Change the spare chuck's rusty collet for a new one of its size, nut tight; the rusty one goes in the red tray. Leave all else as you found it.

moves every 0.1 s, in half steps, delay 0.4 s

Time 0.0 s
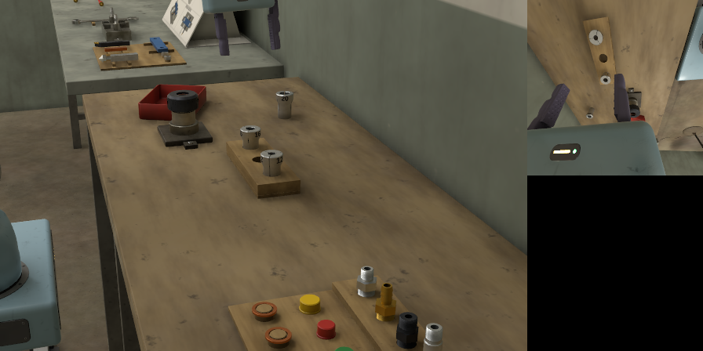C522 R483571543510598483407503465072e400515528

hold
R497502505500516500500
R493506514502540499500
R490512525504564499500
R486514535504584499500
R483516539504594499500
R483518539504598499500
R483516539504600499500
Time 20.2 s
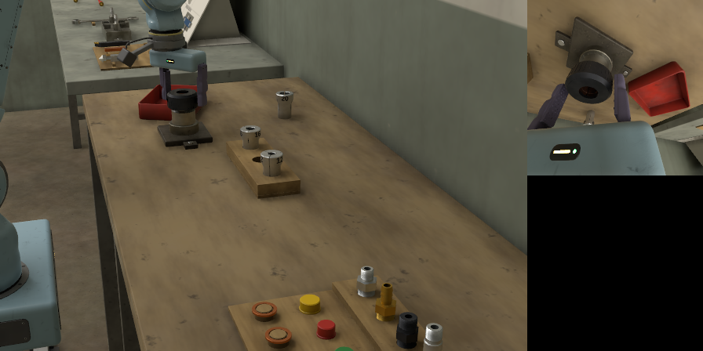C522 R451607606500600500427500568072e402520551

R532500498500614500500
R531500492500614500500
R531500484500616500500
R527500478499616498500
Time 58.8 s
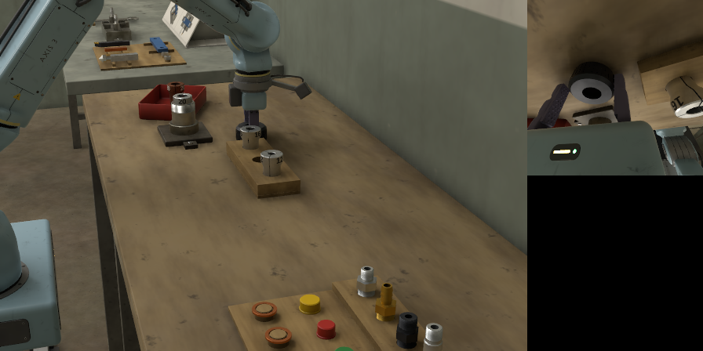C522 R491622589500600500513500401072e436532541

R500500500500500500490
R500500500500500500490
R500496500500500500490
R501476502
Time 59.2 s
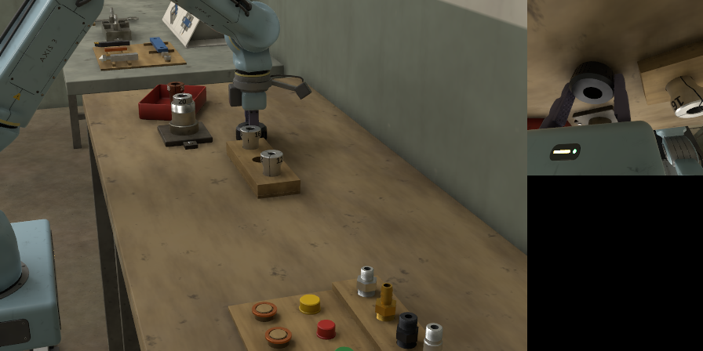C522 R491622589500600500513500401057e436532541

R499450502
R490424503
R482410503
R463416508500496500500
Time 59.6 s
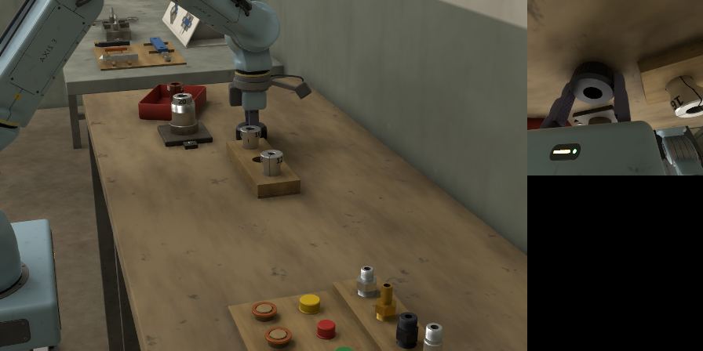C522 R491620589500600500513500401057e436532541

R443434511501488502500
R421458514501482502500
R407476516500478500500
R411490515500480500500
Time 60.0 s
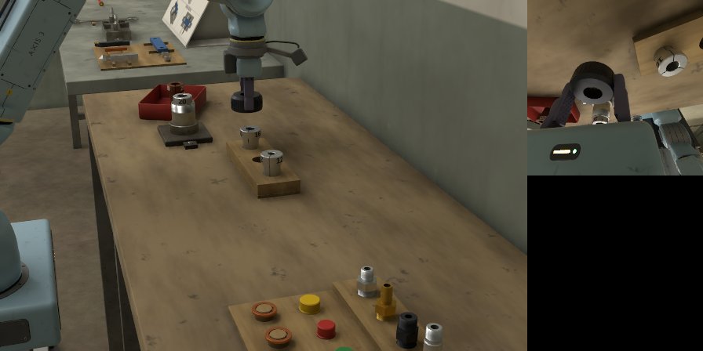C522 R487603590500600500514500401057e427526539

R421500512500482500500
R449514509
R474522505501496502500
R492516502
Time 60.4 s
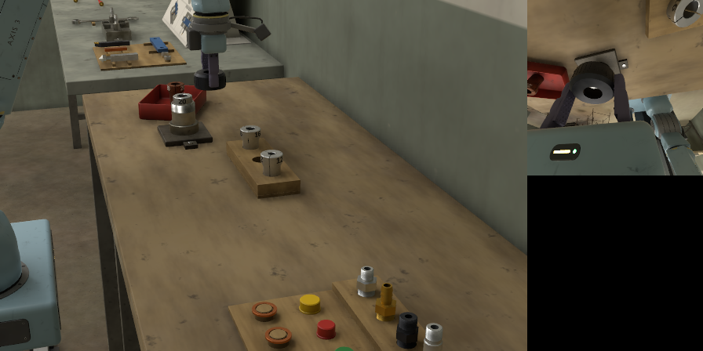C522 R468596593500600500529500404057e414520537

R498504501
hold
hold
hold
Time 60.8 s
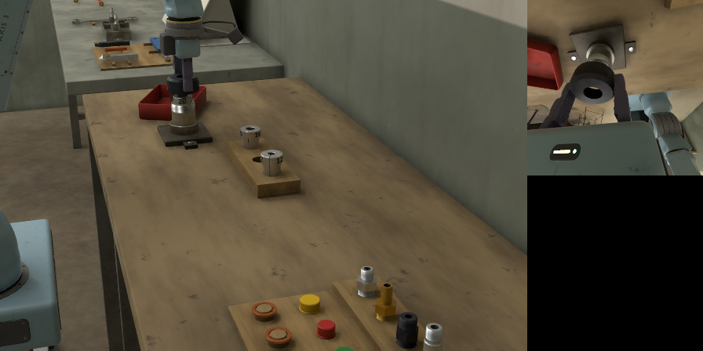C522 R460600594500600500534500406057e411519537

R498510501
R498520501502500499500
R498522501
R498520499
R500518500
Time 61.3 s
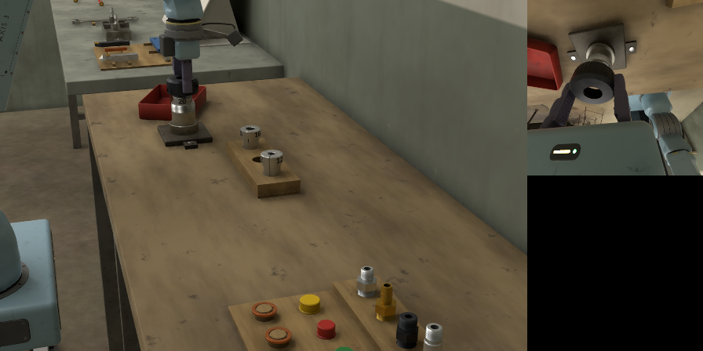C522 R460601594500600500534500406057e411519537

R500514500
R499510502
hold
hold
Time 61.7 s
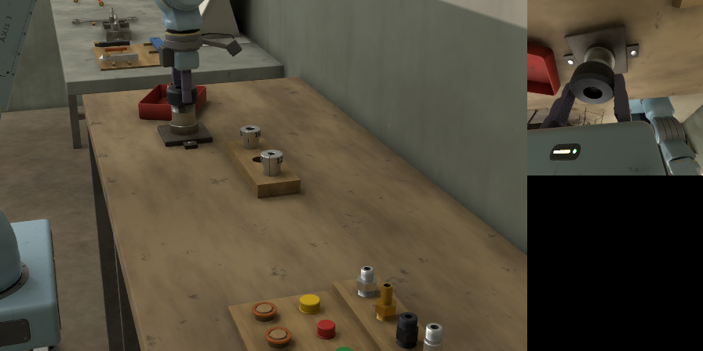C522 R460605594500600500534500406057e412519537

R501504502
R500502500500506500500
R491502498500540500500
R483502498500578500500
R478502502499594498500
R479502506501596498500
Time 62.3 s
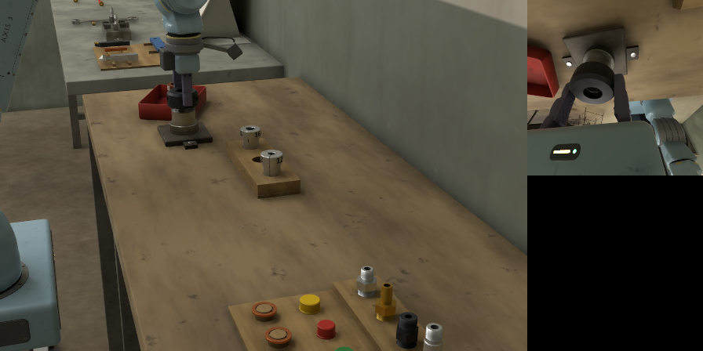C522 R460606594500600500533500405057e412519537

R480502509501596498500
R481502513500596500500
R484502517502596499500
R487502520501596498500
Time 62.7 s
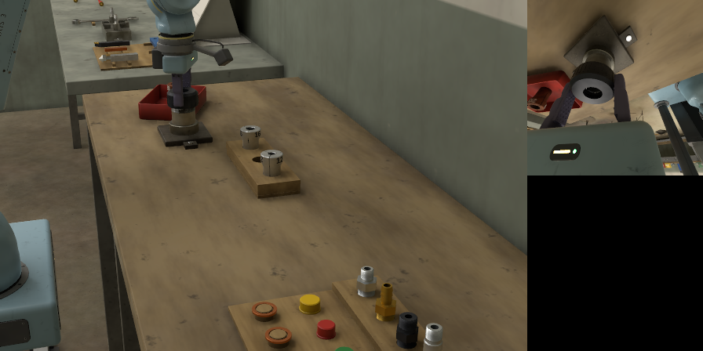C522 R455606594500600500469500405057e408518538

R492502523501596498500
R496502524501598498500
R500500525501596498500
R505500526501596498500
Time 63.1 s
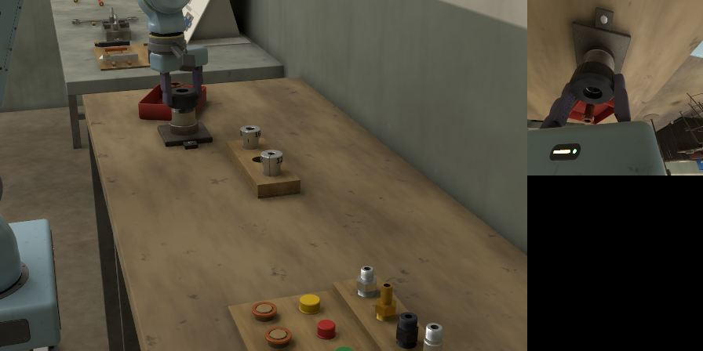C522 R451606597500600500414500449057e405518541

R508500525501598498500
R514500523501600498500
R518500522499602498500
R523500519499604496500
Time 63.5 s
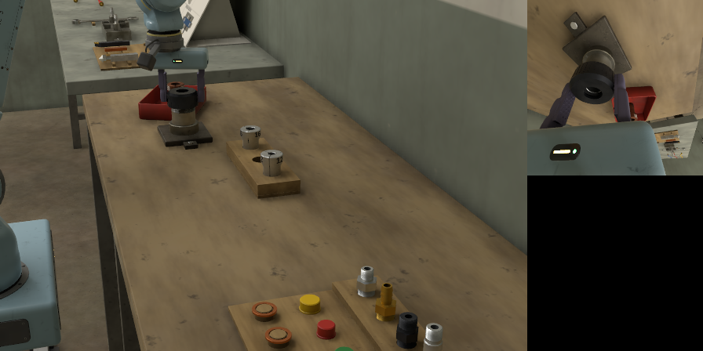C522 R450606602499600500402499521057e405518544

R526500514499606496500
R529500509499606498500
R530500505499608498500
R532500498498612499500
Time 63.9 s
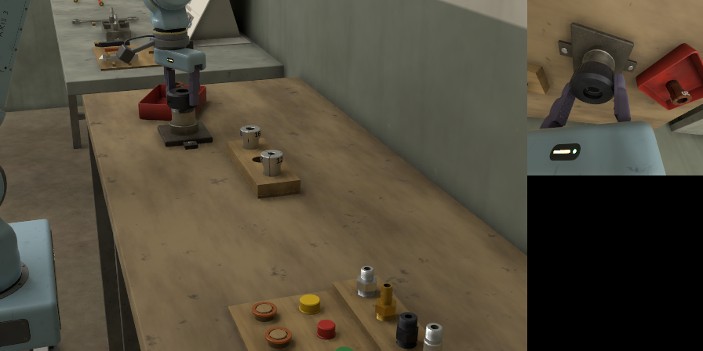C522 R453606607499600501445499584057e406520549

R531500492498612499500
R528500487498614499500
R524500481498614499500
R519500477498612501500e488502516
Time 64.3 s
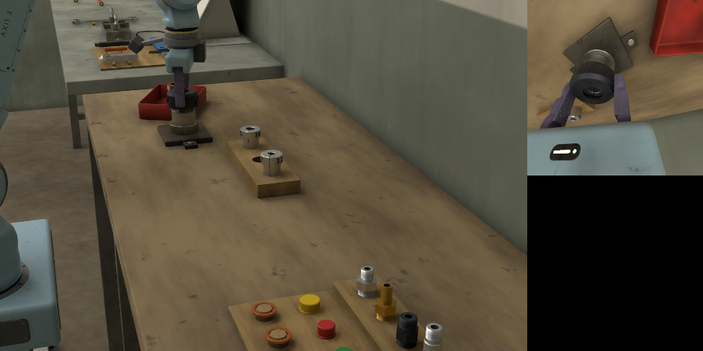C522 R459606608499600501524499597057e407522553

R514500474498610501500e485500512
R507500473498610501500
R501500473498610501500
R497500472498608501500
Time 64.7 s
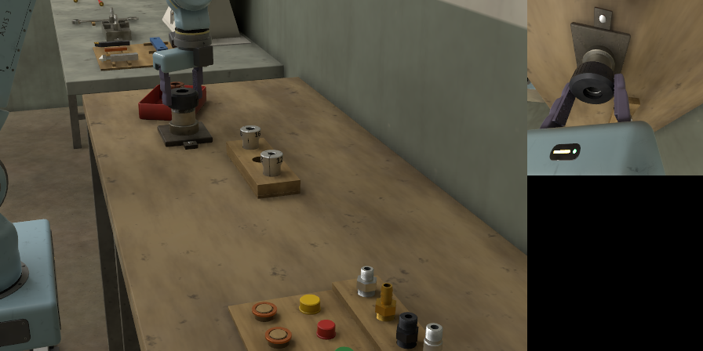C522 R464607604500600501589499545057e406522556

R492500475500606500500
R486500479500602500500
R483500482500602500500
R484500488500582500500
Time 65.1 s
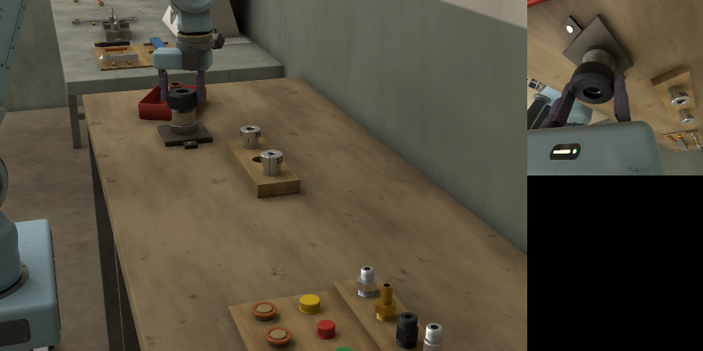C522 R464607598500600501593500464057e402521557

R490500494500552500500
R493500496500534500500
R493500498501530502500e484504517
R493502498501530502500e471510539
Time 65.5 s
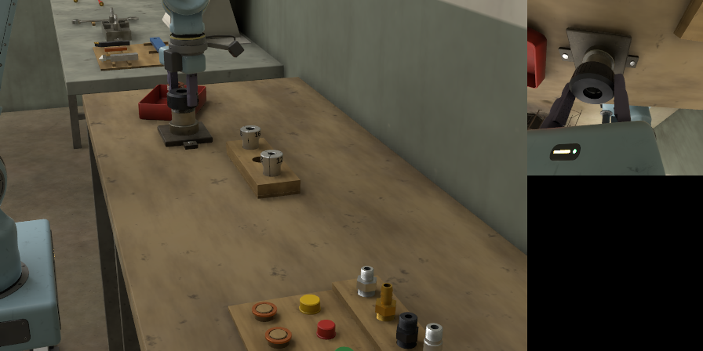C522 R461607594500600500546500411057e397520556

R493500498500530500500e463514549
R494500500500528500500e462518553
R494500500500528500500e466520550
R496500501500518500500
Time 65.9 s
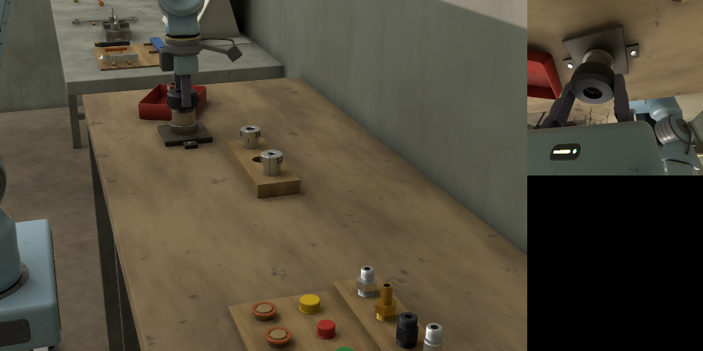C522 R459607594500600500523500403057e393521560

hold
hold
R500502500500500500515e494504510
R499502498e491508515
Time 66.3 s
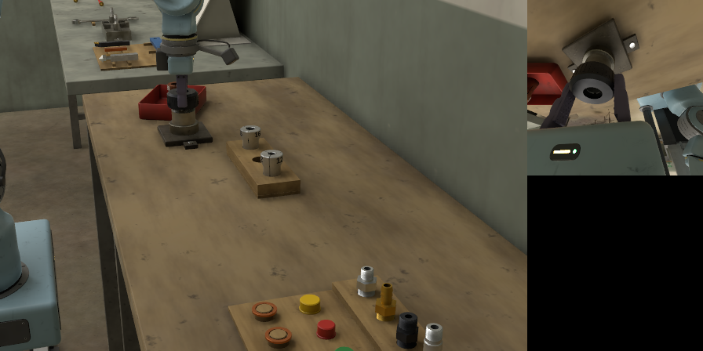C522 R458607593500600500504500400057e387524569

R499502496e493506512
R502500493500492500500e497502505
R515500496500452500500
R528500503500408500500
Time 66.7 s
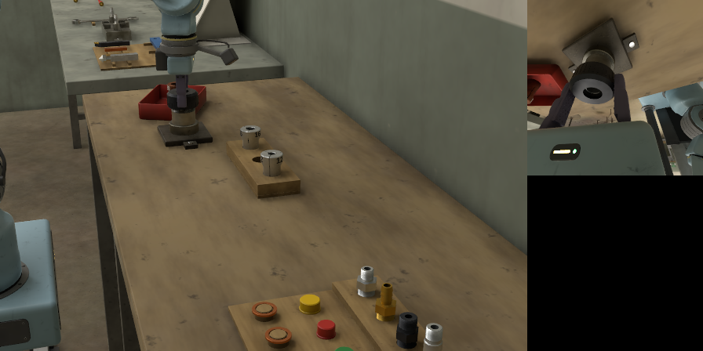C522 R458607593500600500504500400067e386525571

R530500511500390500500
R528498520500388500500
R523498525500388500500
R516500529500386500500
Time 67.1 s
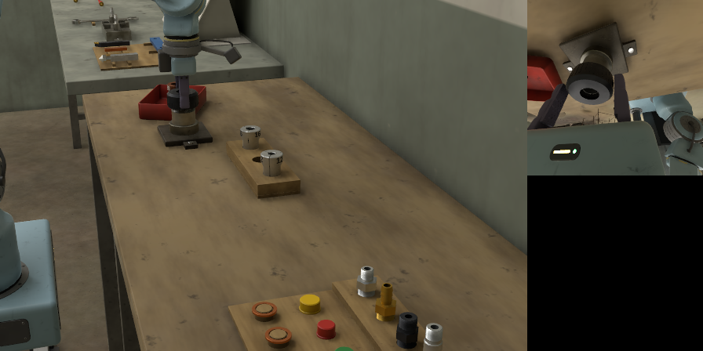C522 R461607593500600500538500408072e389524569

R508500531500386500500
R505500534501386502500
R496500532501388502500
R487500530500388500500
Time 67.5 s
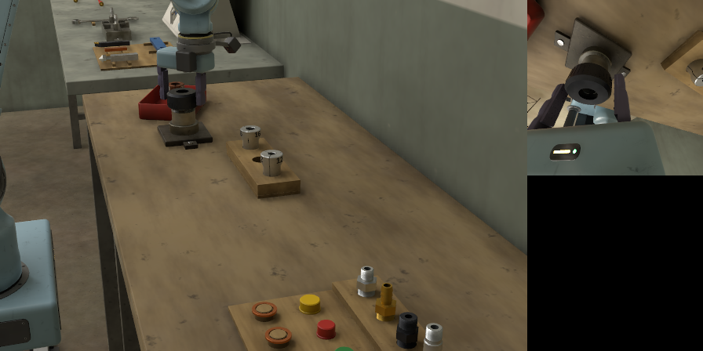C522 R466607598500600500595499470072e397524565

R480498528500384500500
R476500525500384500500
R472502518500384500500
R468500511500386500500
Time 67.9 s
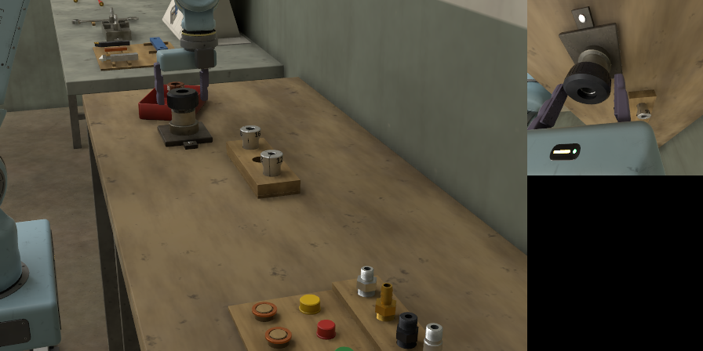C522 R465607605500600500585500553072e402524563

R466500503501384502500
R466500496498386501500
R470500489500388500500
R473500482500392500500
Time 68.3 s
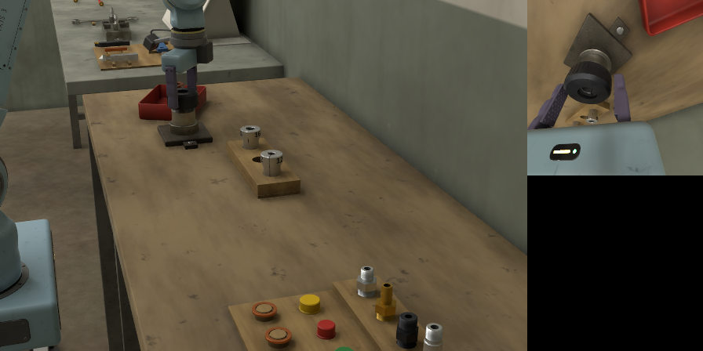C522 R459607609501600500512500599072e402522559

R477500477498394501500
R481500476498396501500
R489500474500402500500
R494500470501402502500
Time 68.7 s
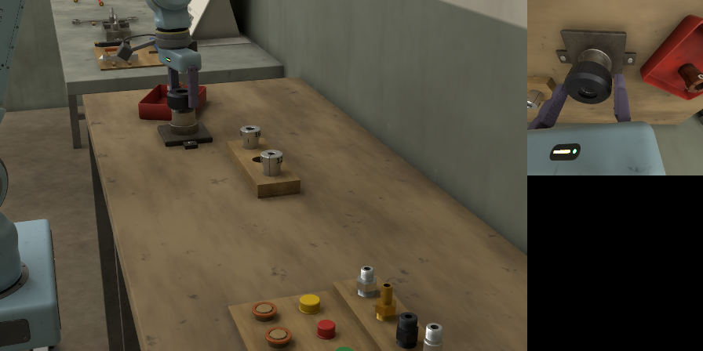C522 R452607607500600500433500574072e402520553

R499500471501406502500
R504500474500406500500
R507500473500406500500
R512500476498410501500
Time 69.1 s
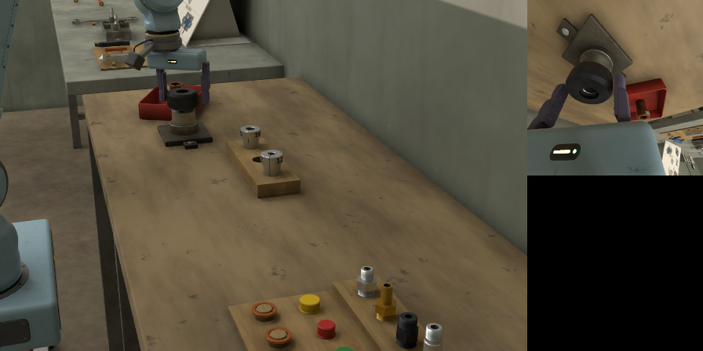C522 R449607602500600500401500516072e401518548

R517500479500410500500
R520500482500408500500
R523500486500412500500
R523500492501418502500
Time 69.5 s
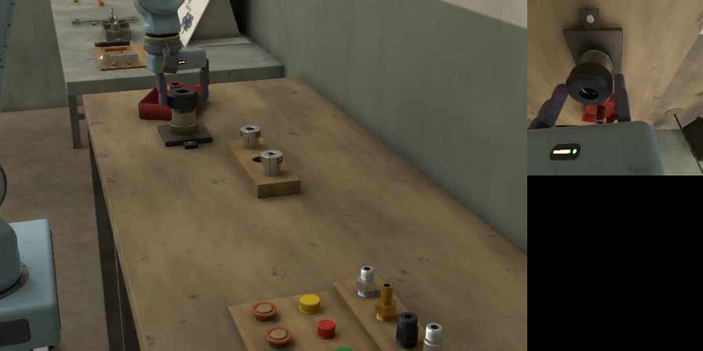C522 R451607595500600500420500440072e401517543

R523500494498420501500
R525500502498412501500
R525500508501408502500
R518500506500438500500
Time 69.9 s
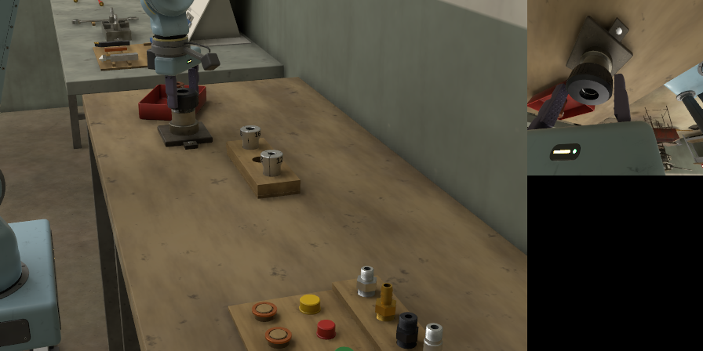C522 R456607592500600501475501403072e404517541

R507500502500476500500
hold
hold
R497500503500502500460
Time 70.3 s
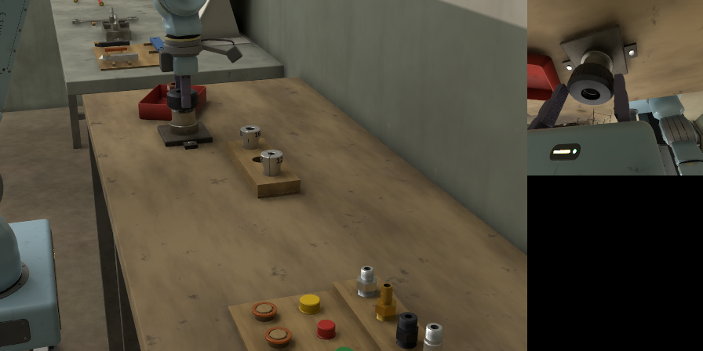C522 R461607593500600500533500405072e409519541

R495500503500508500460
R490500501500540500460
R481500499500576500460
R477500500499594498490
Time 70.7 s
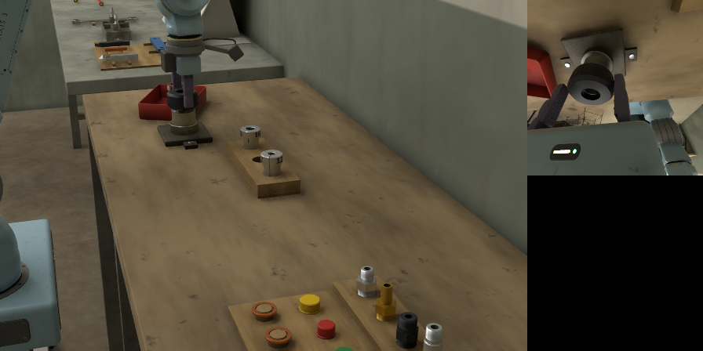C522 R461607593500600500534500406072e409519541

R476500504499596498490
R478500510500594500490
R481500513502594499500
R484500517501594498500
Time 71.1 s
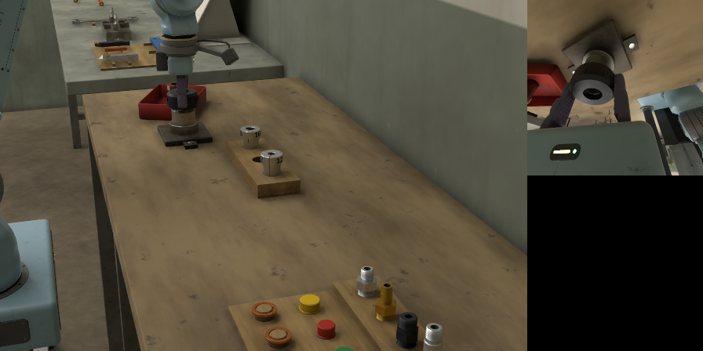C522 R457607593500600500486500401057e406518541

R487500520501592498500
R490500523501594498500
R494500524501596498500
R499500527501596498500e493504522
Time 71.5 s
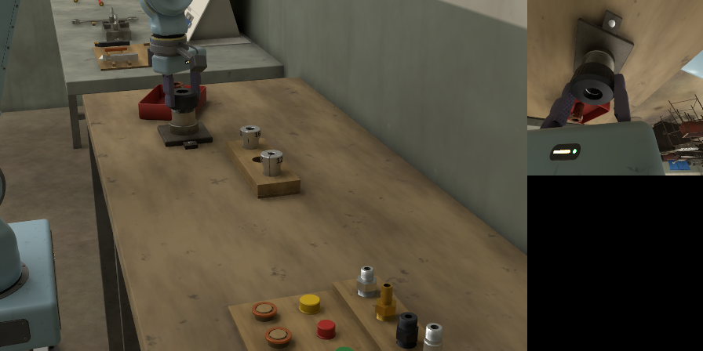C522 R452607596500600500424500435057e403517543

R505500526501596498500
R509500527501596498500
R513500526499598496500
R518500522499598496500
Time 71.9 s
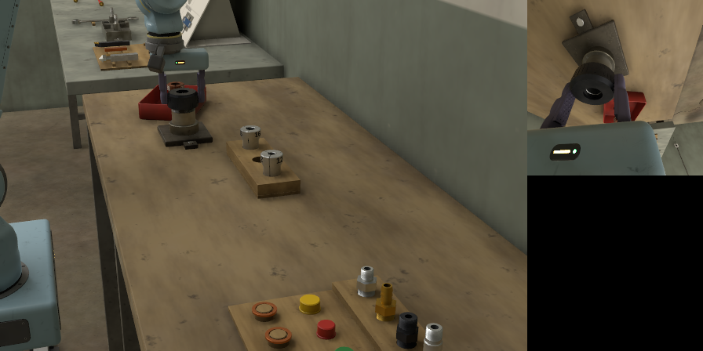C522 R450607600499600500400499502057e402518546

R523500519499602496500
R527498516499604496500
R530498511499606496500
R532498504499610498500
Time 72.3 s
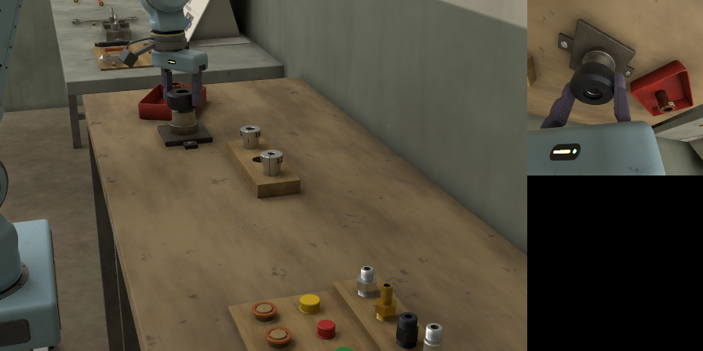C522 R452607605499600500429499570057e402520552

R532498498498610499500e497510530
R531498492498614499500
R529498486498612499500
R526498481498614499500
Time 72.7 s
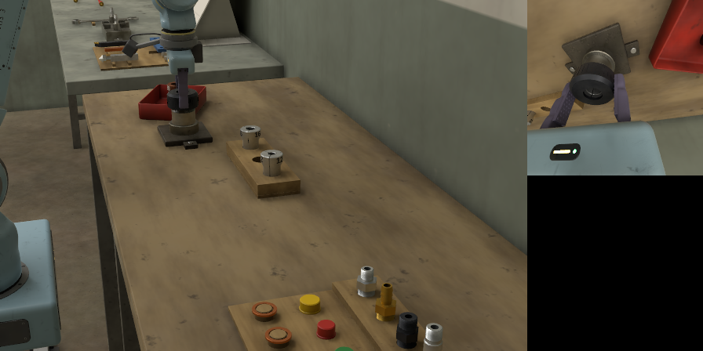C522 R457607608499600501502499600057e403522556

R521498476498616501500
R514498474498614501500
R509498471498614501500
R501498471498614501500
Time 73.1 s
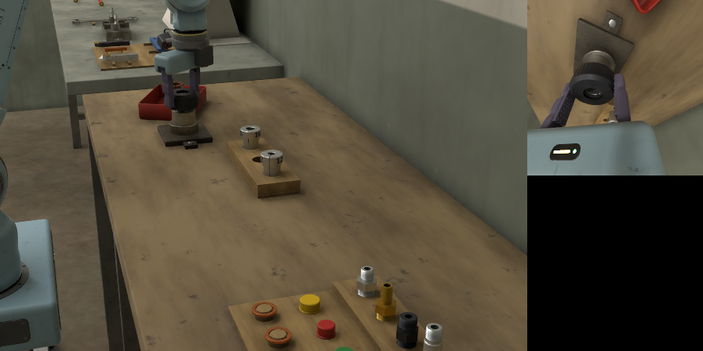C522 R463607605500600501578499562057e402523561

R494498470498614501500
R489498474499612502500e472500513
R484500477501608502500e469502514
R479500483501608502500
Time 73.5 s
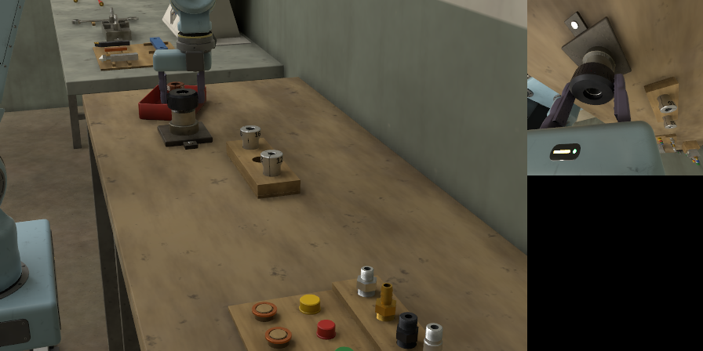C522 R465607599501600501598499480057e399523563

R478500487501594502500
R480500493501584502500
R482498496501568502500e471508522
R489498499500538500500
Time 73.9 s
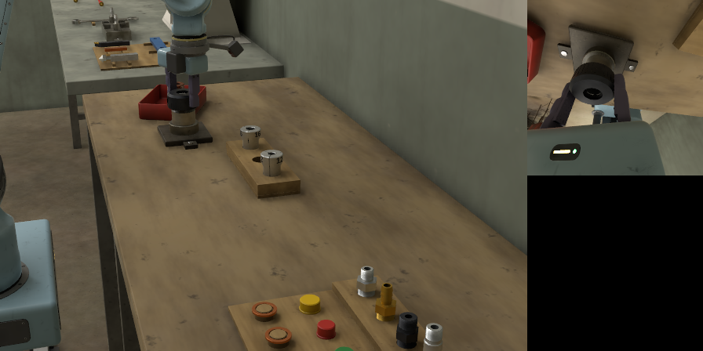C522 R462607595501600500551500414057e392523566

hold
hold
R500498500501498502515
R499498498e496502507
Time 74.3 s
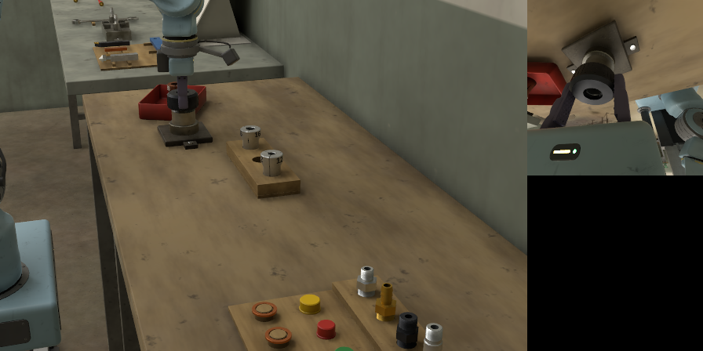C522 R458607593501600500504500400057e386525570

R499498496e492504510
R502498493500492500500e497502505
R513500495500450500500e517494487
R527502501500406500500e539490475
